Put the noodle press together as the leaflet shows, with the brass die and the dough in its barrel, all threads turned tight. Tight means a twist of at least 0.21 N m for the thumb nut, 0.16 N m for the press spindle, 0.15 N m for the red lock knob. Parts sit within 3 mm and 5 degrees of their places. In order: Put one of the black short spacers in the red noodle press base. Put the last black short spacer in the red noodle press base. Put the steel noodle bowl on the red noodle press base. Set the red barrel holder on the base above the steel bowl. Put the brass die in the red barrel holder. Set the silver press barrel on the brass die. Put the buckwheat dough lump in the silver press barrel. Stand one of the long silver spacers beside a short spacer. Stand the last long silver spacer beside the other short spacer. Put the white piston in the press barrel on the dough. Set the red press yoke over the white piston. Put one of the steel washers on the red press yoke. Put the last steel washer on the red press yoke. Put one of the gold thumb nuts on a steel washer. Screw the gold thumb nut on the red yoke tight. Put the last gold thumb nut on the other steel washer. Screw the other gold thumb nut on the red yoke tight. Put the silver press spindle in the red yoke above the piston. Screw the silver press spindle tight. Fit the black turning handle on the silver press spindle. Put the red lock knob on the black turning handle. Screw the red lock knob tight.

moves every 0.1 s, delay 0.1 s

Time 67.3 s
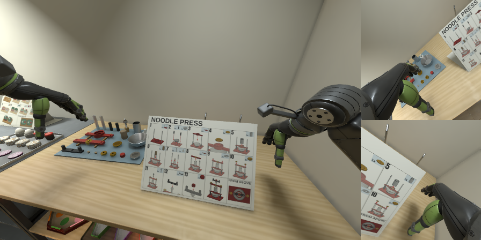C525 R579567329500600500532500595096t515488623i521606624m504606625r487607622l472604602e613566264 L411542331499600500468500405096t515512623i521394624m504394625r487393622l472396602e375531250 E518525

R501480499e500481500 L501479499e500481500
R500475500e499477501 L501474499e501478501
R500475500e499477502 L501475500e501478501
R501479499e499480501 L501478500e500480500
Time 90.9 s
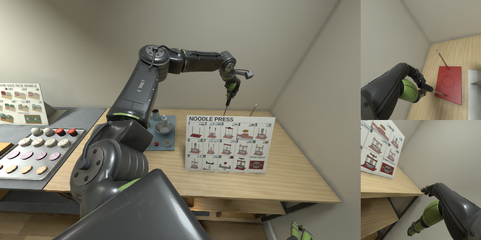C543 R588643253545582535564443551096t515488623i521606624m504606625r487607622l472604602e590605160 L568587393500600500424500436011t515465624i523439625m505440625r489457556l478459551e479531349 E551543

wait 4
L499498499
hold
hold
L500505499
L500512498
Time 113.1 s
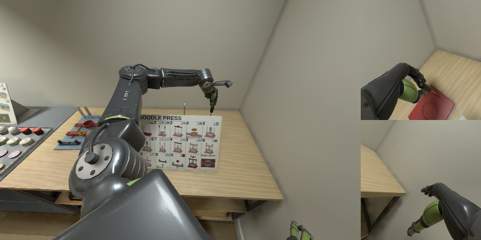C543 R588644253545582535564443551096t515488623i521606624m504606625r487607622l472604602e590606160 L548604396516598491455499411012t514466624i524439625m506439624r490457556l478458551e457548352 E551543

L497516499495500490500t501485495i498510497m500506498e489507498
L497516499495499490500e490506498
L498517498495500490500t501486495
L498522498496500492500
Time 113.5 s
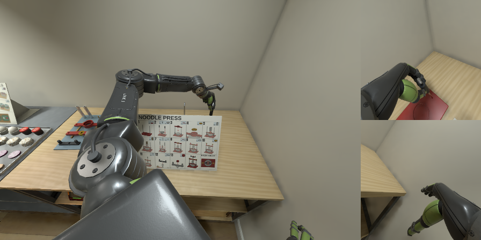C543 R588643253545582535564443551096t515488623i521606624m504606625r487607622l472604602e590605160 L548611396530594484456499410012t514466624i524439626m506439624r490457556l478458551e454551351 E551543

L498528498497500494500
L499533498
L499537497
L499539497
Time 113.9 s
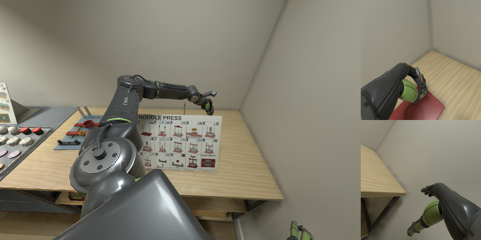C543 R588643253545582535564443551096t515488623i521606624m504606625r487607622l472604602e590605160 L548624396537591481455499411012t514465624i524438626m506439625r490457556l478458551e455557352 E551543

L499538497e512512501
L500531497e513509501
L500522497500500500500
L499512497
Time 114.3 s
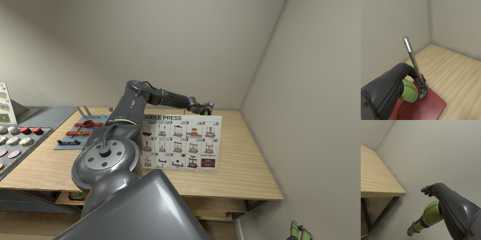C543 R588644253546582535564443551096t515488623i521606624m504606625r487607622l472604602e590605160 L548640396537591481455499411012t514465623i524438626m506438625r490457556l478458551e460561352 E551543

Lt502488496i498511496m499508497
hold
hold
L500498498500500500500
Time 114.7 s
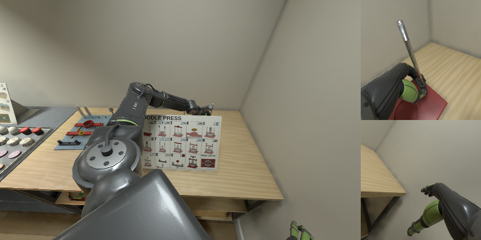C543 R588644253545582535564443551096t515488623i521606624m504606625r487607622l472604602e590606160 L548641396537591481455500410012t514465623i523438626m506439624r490457556l478458551e460562352 E551543

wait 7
Lt501491497i499508497m500505498
Lt500497499i500502499m500501499
Lt500501500i500499500m500499500
Lt500503500i500497500m500497500
L500498499t500506500i499494500m500495501
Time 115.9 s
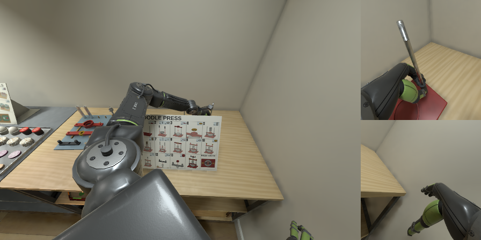C543 R588644253545582535564443551096t515488623i521606624m504606625r487607622l472604602e590606160 L548641396537591481455499410015t514467623i524436626m506437624r490457556l478458551e460562352 E551543

Lt501508501i499493500m500492501r500501502l500500503
Li500496500m500495501r500502506l501502505
Lm501498500r500501504l501503506
L500496499t500502500r501503504l500501503
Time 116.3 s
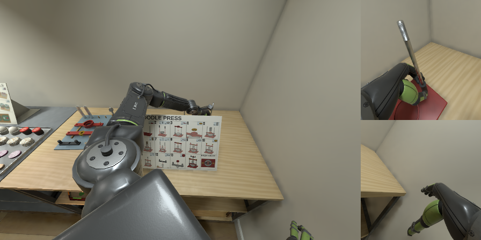C543 R588644253545582535564443551096t515488623i521606624m504606625r487607622l472604602e590606160 L548641397537591481455499410029t515474624i523430626m506430625r490459561l478460556e460562352 E551543

L500485498i500501500r501502504l500500502
L500471498l500500502
L499458498r500500502
L499449498r499499502l501501502
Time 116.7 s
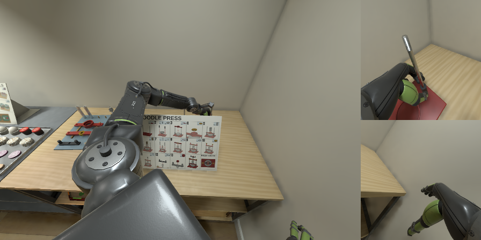C543 R588644253545582535564443551096t515488623i521606624m504606625r487607622l472604602e590606160 L548633396537591481456500410029t515475624i523431626m507431625r491461564l478460558e456558352 E551543

L500444499
Re500500501 L500444499r500499501e490482498
L500445499e493482498
L498445499t500501500i500499499m500499500
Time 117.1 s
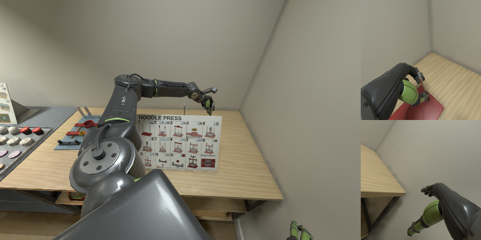C543 R588644253546582535564443551096t515488623i521606624m504606625r487607622l472604602e590606160 L548610396538591481456500410029t515475624i523431626m507431625r490460566l479461560e451551351 E551543

L490451499500503502500
L477460499500506504500i500499500
L462477499501509506500
L451491499501512507500
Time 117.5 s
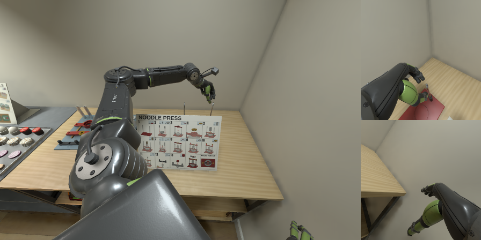C543 R588644253545582535564443551096t515488623i521606624m504606625r487607622l472604602e590606160 L538591396531593479449498414031t515476624i524430625m507430625r490460566l479461560e443548349 E551543

L447498500501513507500
L447499500501514508500
L447499499501514508500
L447500499501513508500
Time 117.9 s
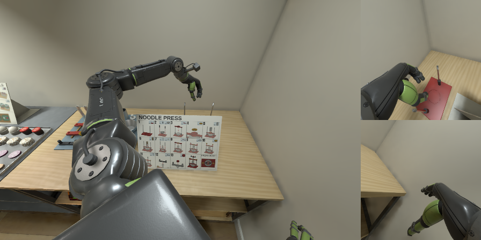C543 R588644253545582535564443551096t515488623i521606624m504606625r487607622l472604602e591605160 L517591396518595476435493425031t515476624i523430626m507430625r490460566l479461560e432551343 E551543

L448502498501514509500
L448506498501514509500
L449511499501514508500
L449515499501514509500
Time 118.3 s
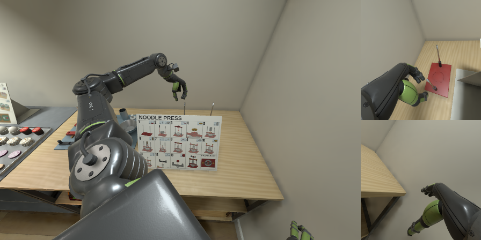C543 R588644253545582535564443551096t515488623i521606624m504606625r487607622l472604602e591605160 L491594396499597475421485441031t515476624i523430626m507430625r490460566l479461560e424553339 E551543

L451518498501514509500
L453522498501514509500
L455526498501514509500
L456529498502514508500
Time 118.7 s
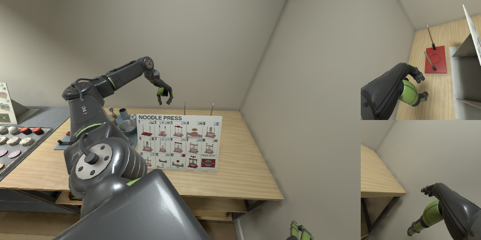C543 R588644253545582535564443551096t515488623i521606624m504606625r487607622l472604602e591605160 L470604396482596479413474459031t515476624i523430626m507430625r490460566l479461560e419554335 E551543

L457531498502514508500e493506493
L458531498501513508500e496505495
L458532498501513508500e496503495
L459532499501513508500e498501497
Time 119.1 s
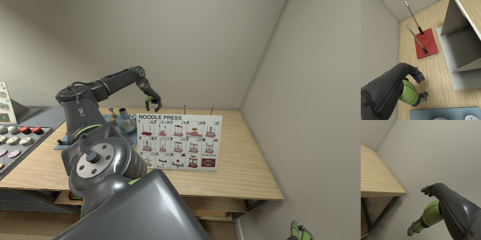C543 R589643253546582535564443551096t515488623i521606624m504606625r487607622l472604602e591605160 L453616396469594485410466474031t515476624i523430626m507430625r490460566l479461560e416556332 E551543

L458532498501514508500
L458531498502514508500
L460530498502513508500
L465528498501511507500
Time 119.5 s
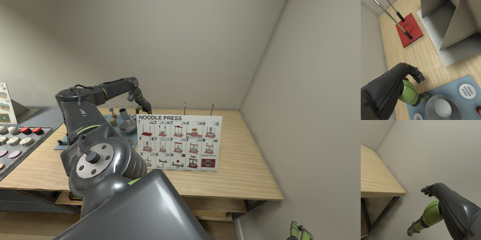C543 R588644253545582535564443551096t515488623i521606624m504606625r487607622l472604602e591605160 L434631396456590494411456492031t515476624i523430626m507430625r490460566l479461560e416557332 E551543

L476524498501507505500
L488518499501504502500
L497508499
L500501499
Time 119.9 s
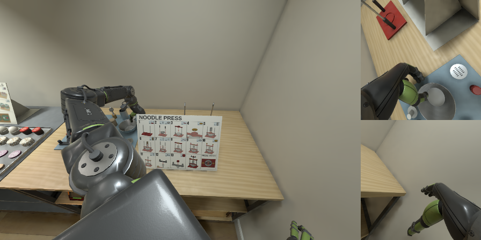C543 R588644253545582535564443551096t515488623i521606624m504606625r487607622l472604602e591605160 L425641396451587500413451500031t515476624i523430626m507430625r490460566l479461560e418557333 E551543

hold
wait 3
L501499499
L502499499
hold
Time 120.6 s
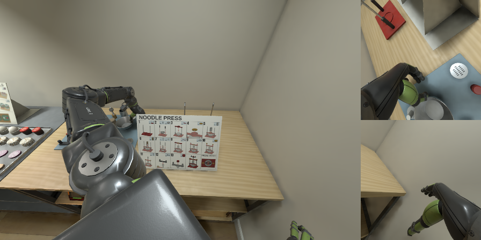C543 R589644253546582535564443551096t515488623i521606624m504606625r487607622l472604602e591605160 L425641396451587500413451500031t515476624i523430626m507430625r490460566l479461560e418557333 E551543

hold
L500498499
L498495499500504500500
L495492498500508501500
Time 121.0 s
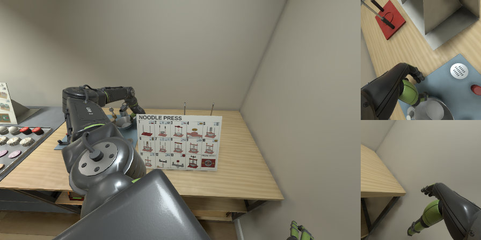C543 R588644253546582535564443551096t515488623i521606624m504606625r487607622l472604602e591605160 L424640397451587502413451504031t515476624i523430626m507430625r490460566l479461560e417557333 E551543

L493493497500513501500
L491496497500517500500
L489497497500518500500
L488497497500518500500
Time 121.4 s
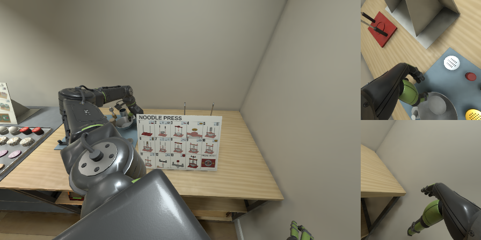C543 R588644253546582535564443551096t515488623i521606624m504606625r487607622l472604602e591605160 L421639396452587512416451522031t515476624i523430626m507430625r490460566l479461560e416557332 E551543

L489497497500518500500
L489497497500518501500
L489497497500518501500e496503494
L489498497500518500500e496504495
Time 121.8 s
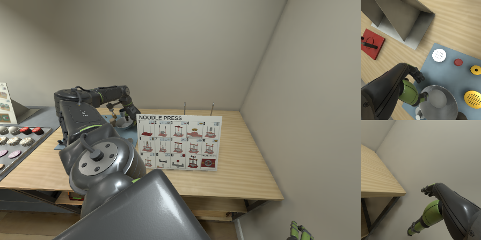C543 R588644253545582535564443551096t515488623i521606624m504606625r487607622l472604602e591605160 L415638396458587527427450547031t515476624i523430626m507430625r490460566l479461560e414557330 E551543

L489498497500517500500
L490498498500516501500
L493504498500511501500
L496508498500506500500
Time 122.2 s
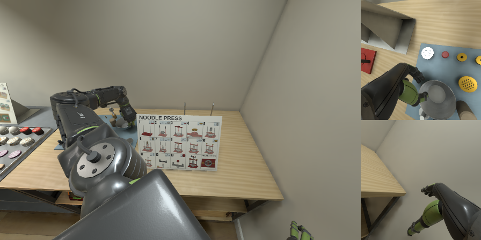C543 R589644253546582535564443551096t515488623i521606624m504606625r487607622l472604602e591605160 L411640396464587534438450560031t515476624i523430626m507430625r490460566l479461560e413558329 E551543

L499506499500503500500
hold
hold
hold
L500507498
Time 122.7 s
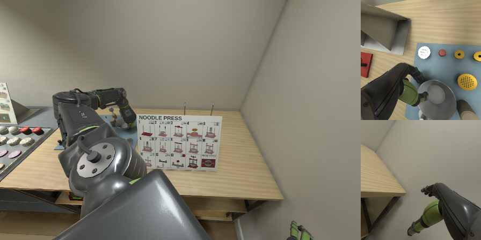C543 R588644253546582535564443551096t515488623i521606624m504606625r487607622l472604602e591605160 L411641396465587535439450561031t515476624i523430626m507430625r490460566l479461560e413558329 E551543

L500516497
L500518498
L500514499
L501507500
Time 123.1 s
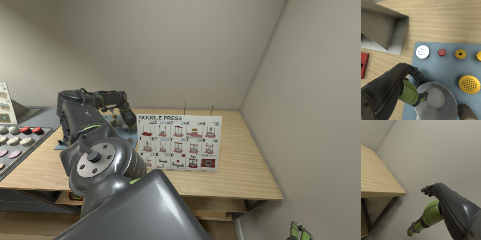C543 R589644253546582535564443551096t515488623i521606624m504606625r487607622l472604602e591605160 L411648395464587535439450561031t515476624i523430626m507430625r490460566l479461560e416558332 E551543

L501501499
hold
Lt500495500i500505500m500504500
hold
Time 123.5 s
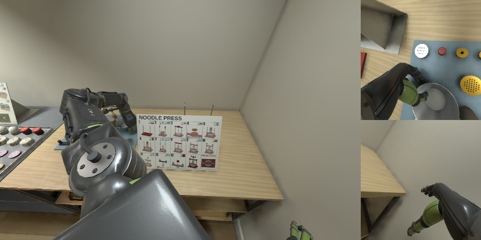C543 R588644253545582535564443551096t515488623i521606624m504606625r487607622l472604602e591605160 L411649395465587535439450561031t515476624i523430626m507430625r490460566l479461560e417558332 E551543

Li500506500m500504500
Lt500496500i500506500m500505500
Lt500496500i500506500
Lt500496500i500506500m500505500
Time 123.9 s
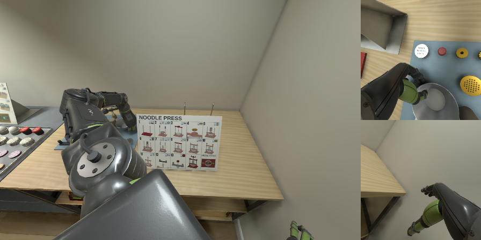C543 R589644253546582535564443551096t515488623i521606624m504606625r487607622l472604602e591605160 L411649395465587535439450561018t515470624i524438626m507436625r490460566l479461560e417558332 E551543

Lt500496500i500506500m500505500
Lt500496500i500506500m500505500
Lt500496500i500506500m500505500
Lt500496500i500505499m500505500
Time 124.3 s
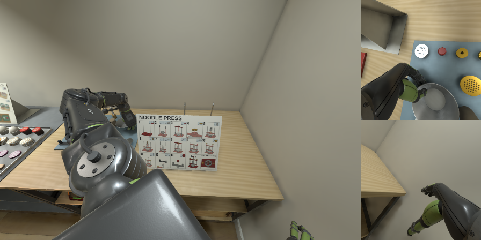C543 R589644253546582535564443551096t515488623i521606624m504606625r487607622l472604602e591605160 L411649395465587535439450561006t515465624i524445626m507442625r490460566l479461560e417558332 E551543

Lt500496500i500501499m500505500
Lt500496500m500505500
Lt500497499i499503499m500501499
Lt501490496i498507498m499504497r500500498l500499498
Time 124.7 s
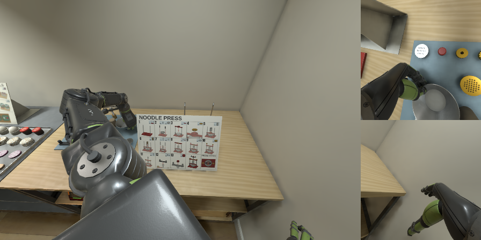C543 R588644253546582535564443551096t515488623i521606624m504606625r487607622l472604602e591605160 L411649395465587535439450561000t515462624i523448625m506447625r490460566l479461559e417558332 E551543

Lt502483493i498510497m499507495r500500497l500500497
Lt502483493l501500497
Lt502483493i498509496r500500497l501500497
Lm499507497r500500497
Lr500500497l500500498
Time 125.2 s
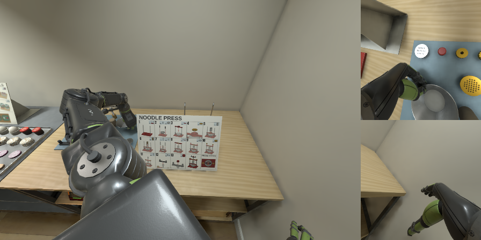C543 R589644253546582535564443551096t515488623i521606624m504606625r487607622l472604602e591605160 L411649395465587535439450561000t515461624i524449625m506448624r490460562l479461556e417558332 E551543

L501498499500500500500r500500497l500500498
hold
L500496499r500499497l500499498e501497503
L501487499500500500500e496495499
